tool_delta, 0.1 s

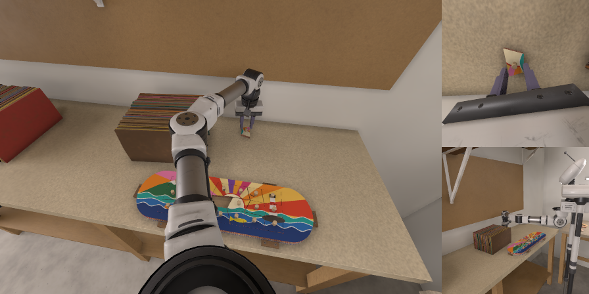R 116 553 649, 0 100 0, -100 0 -1, 32. Base. Head -10 47. Camera 594, 0 73 68, 100 0 0

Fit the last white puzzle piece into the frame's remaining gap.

R504500512 B500500500 E501500
